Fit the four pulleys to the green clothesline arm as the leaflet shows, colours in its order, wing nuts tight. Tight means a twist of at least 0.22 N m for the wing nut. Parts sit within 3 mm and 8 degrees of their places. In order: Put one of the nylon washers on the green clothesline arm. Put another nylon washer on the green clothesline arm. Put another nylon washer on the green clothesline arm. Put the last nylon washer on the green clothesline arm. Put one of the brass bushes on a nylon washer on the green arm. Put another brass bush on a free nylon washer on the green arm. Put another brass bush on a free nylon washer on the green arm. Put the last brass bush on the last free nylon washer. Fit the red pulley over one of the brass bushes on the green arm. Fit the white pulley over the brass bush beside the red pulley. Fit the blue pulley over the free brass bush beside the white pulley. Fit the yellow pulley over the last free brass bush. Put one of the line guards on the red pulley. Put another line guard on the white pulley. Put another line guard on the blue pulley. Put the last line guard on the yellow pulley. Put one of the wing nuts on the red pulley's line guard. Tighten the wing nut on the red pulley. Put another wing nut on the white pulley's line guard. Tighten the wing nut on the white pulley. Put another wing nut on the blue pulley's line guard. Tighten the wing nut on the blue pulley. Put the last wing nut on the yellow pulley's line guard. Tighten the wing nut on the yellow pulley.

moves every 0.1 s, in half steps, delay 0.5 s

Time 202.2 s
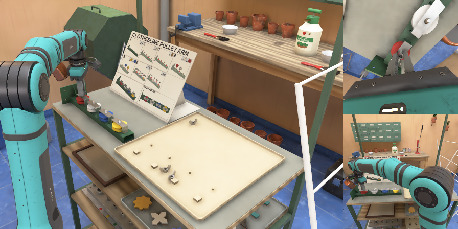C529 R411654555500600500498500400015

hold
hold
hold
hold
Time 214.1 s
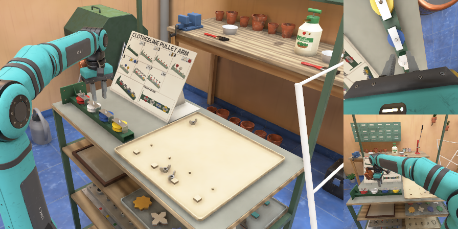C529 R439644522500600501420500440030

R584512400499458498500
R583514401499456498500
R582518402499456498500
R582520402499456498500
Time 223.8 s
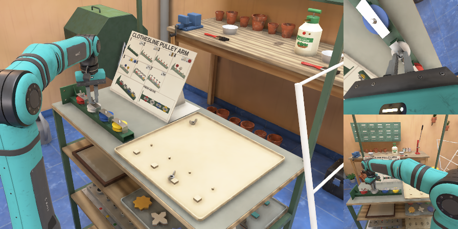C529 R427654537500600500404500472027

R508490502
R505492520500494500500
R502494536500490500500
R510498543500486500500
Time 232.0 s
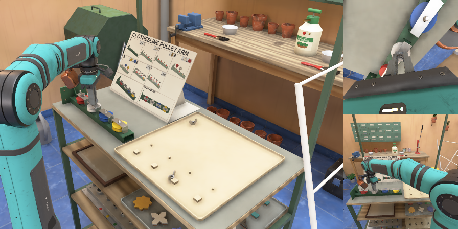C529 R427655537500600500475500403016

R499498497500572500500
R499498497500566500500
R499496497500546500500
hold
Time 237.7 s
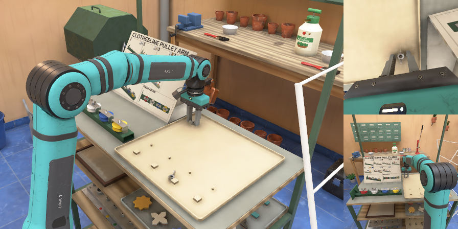C529 R529668521500600500431500573016

R490466485500502500500
R473460458500510500500
R457466432500520500500
R435472417500526500500
R419476419500530500500
R402476444499530502500
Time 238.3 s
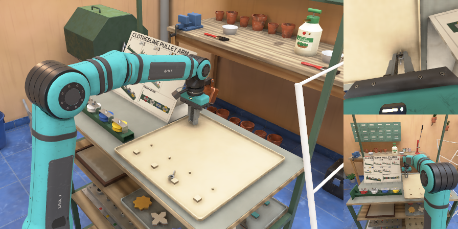C529 R528665520500600500431500573016

R391474475499530502500
R383472502499530502500
R382472519500530500500
R382472526502530501500
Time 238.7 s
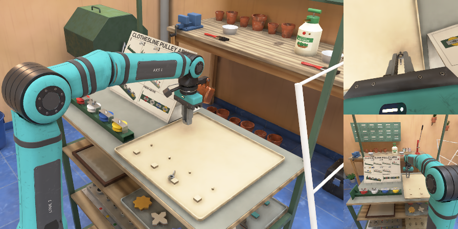C529 R518660507501600500443500582016

R381472528502530501500
R380472529501530503500
R381472528499530502500
R382472530499530502500
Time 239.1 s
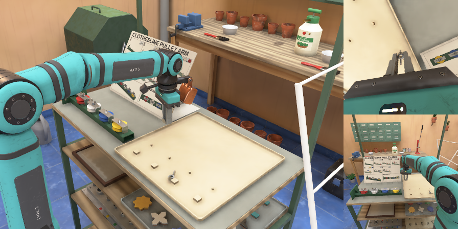C529 R500656505500600500458500591016

R381472529500530502500
R381472530502530502500
R384474528502530502500
R398482524500526502500
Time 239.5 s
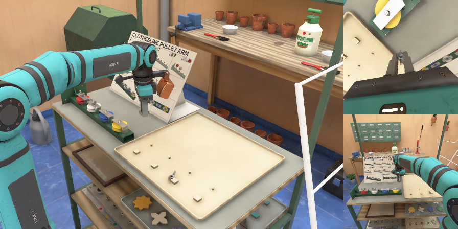C529 R476651511501600500478500598016

R415494520500520502500
R446510513500512502500
R472520507
R490516501
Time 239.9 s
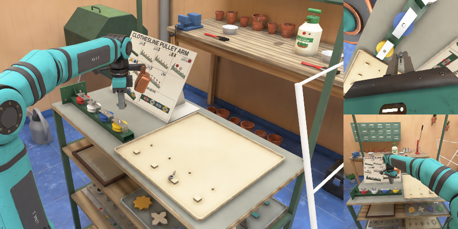C529 R454646516501600500497500600016

hold
hold
R500498498
hold
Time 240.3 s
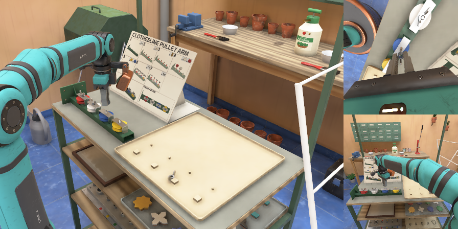C529 R443647519500600500507500600016

hold
R500498498
R500502498
R502506498
R502508498
R502508498
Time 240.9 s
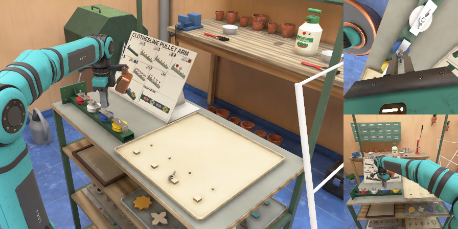C529 R443649519500600500507500600016

R500508498
R500510498
R500512498
R500512498
R500510498
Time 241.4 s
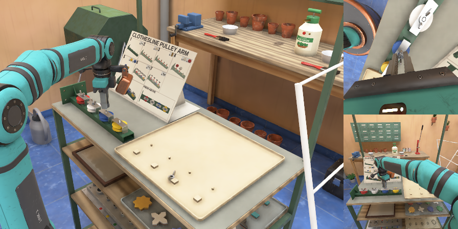C529 R443650519500600500507500600016

R498508498
hold
hold
R500500498500544500500
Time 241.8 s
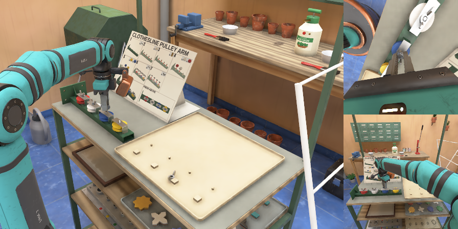C529 R443653519500600500507500600016

R500500498500588500500
R500500498500618500500
R499500498500618500500
R499500498500582500500
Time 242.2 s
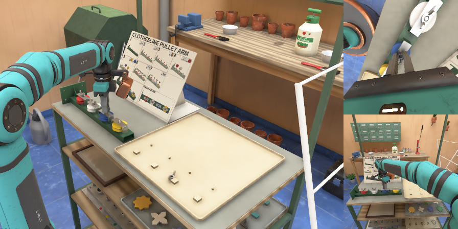C529 R443654519500600500507500600016

R499500498500540500523
R500500497500512500500
R500500497
hold
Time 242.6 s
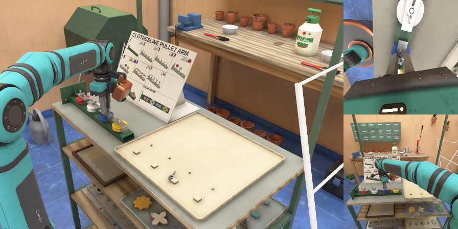C529 R443654519500600500548500588016

hold
R495494496
R493490489
R502492476500496500500
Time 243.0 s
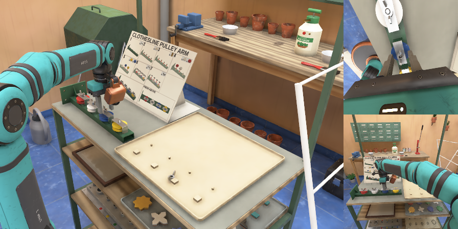C529 R443654519500600500576500565039

R512494461500492500500
R506498453500490500500
R489498453501490499500
R469498466501490499500
R457498481500490500500
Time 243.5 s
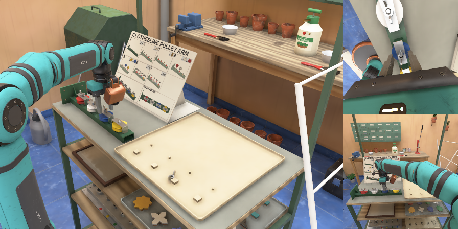C529 R442654518500600500576500565039

R455498503500488500500
R456498521500488500500
R468498536500488500500
R480498543499490501500
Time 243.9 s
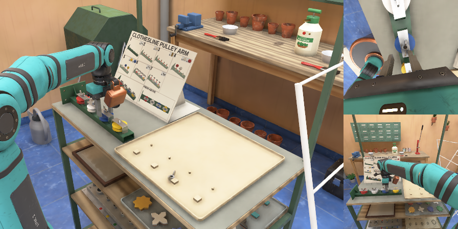C529 R442654511500600500572500569039

R503500543499490501500
R524498537501490502500
R539498519501488502500
R548498499503488500500
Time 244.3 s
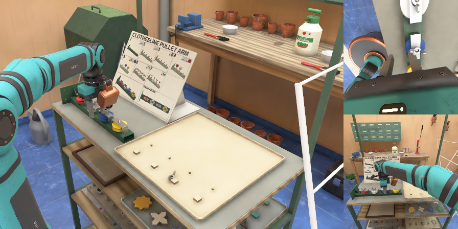C529 R436654511501600500568499574039

R550498479502488499500
R545498467502490499500
R529498455500490500500
R508498451500490500500
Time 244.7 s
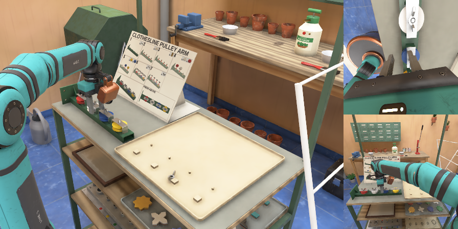C529 R436654519500600500562500578038

R485498452499490498500
R469496463501490497500
R458498481499490498500
R453498503500488500500
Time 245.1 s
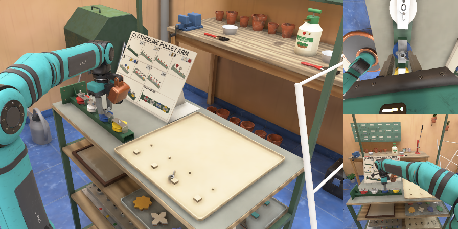C529 R443654517500600500557500582039

R456498523500488500500
R463498532500488500500
R483498541500490500500
R506500542501490502500
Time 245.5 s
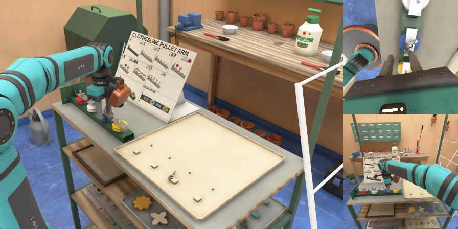C529 R442654509500600500551500586039

R528500535501490502500
R541498521501488502500
R551498501500488500500
R552498484500488500500
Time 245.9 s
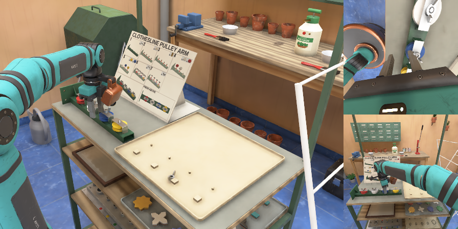C529 R435654512501600500545500589038

R543498468502490499500
R528498455502490499500
R505498449501490497500
R488498451499490498500
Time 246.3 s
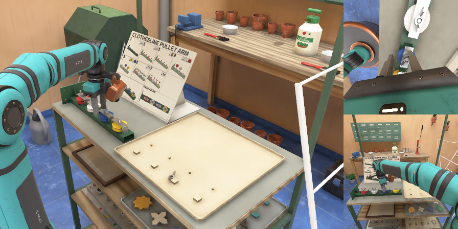C529 R440654519500600500538500592038

R469496468500490500500
R456498484500490500500
R449498504500488500500
R452498515500488500500
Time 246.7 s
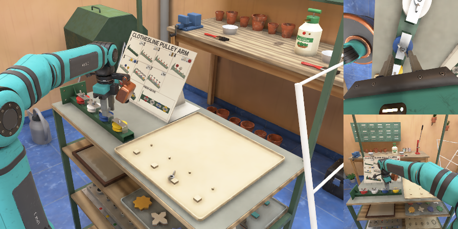C529 R447654513500600500531500595039

R467498531500488500500
R487498542500490500500
R509498543500490502500
R527500535500490502500
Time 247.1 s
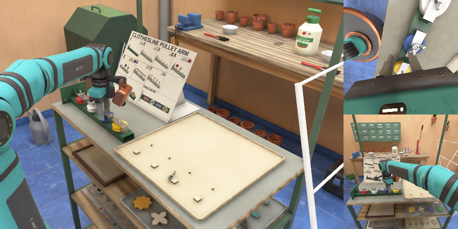C529 R442654508500600500526500597039

R542498519500490500500
R551498504500488500500
R553498486500488500500
R545498472500490500500
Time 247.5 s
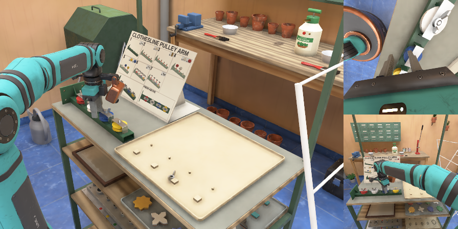C529 R436654514501600500518500598038

R526498457502490500500
R506498449502490498500
R483498455500490498500
R466498468500490498500
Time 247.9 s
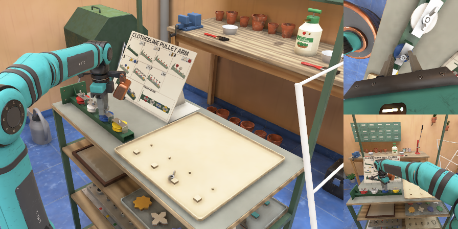C529 R444654518500600500511500599038

R453498484498488500500
R450498497500488500500
R456498516500488500500
R470498532500490500500
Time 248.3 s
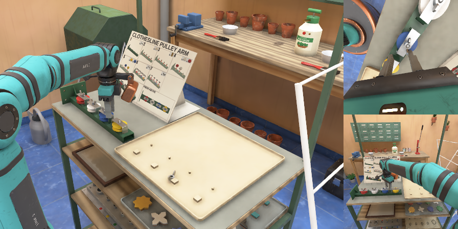C529 R448654512500600500506500600039

R489498544500490502500
R506498544500490502500
R526500536500488500500
R544498522502488500500
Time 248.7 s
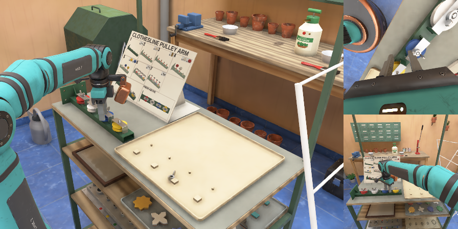C529 R441654508500600500499500600038

R554498505502490500500
R549498496502490500508
R514498500
R475498506
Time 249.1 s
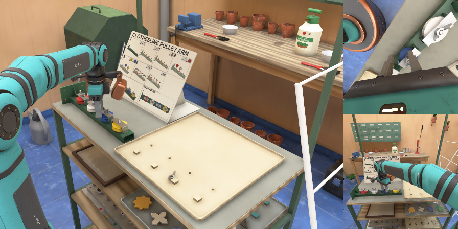C529 R438654515500600500492500600038

R466498509
R479498505
hold
hold
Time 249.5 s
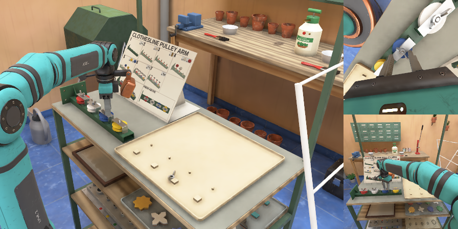C529 R447655518500600500484500599047

hold
R499496496500500500460
R499496496500500500460
R498496498500500500460
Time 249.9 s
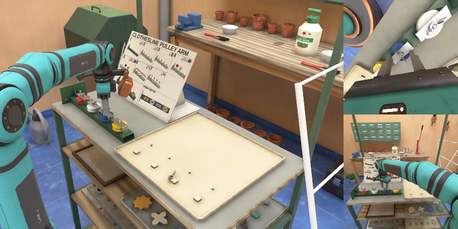C529 R443655519500600500484500599046

R500498498500500500478
hold
hold
R500498498500522500500
R500498498500564500500
